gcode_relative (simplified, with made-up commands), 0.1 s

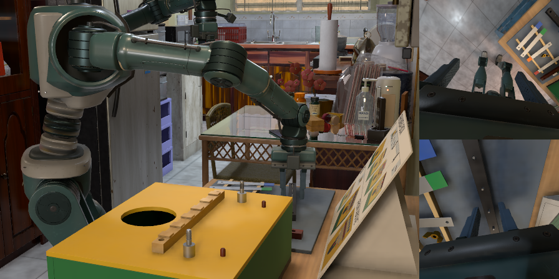R 545 -217 35, 0 0 -100, 93 -36 0, 36. L 395 133 349, 0 0 -100, 0 -100 0, 110. Base. Camera 36 -1523 498, 21 95 -22, 98 -22 -1

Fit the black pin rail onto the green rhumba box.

T1 G91 G1 X-0.1 Y0.4 Z-2.0
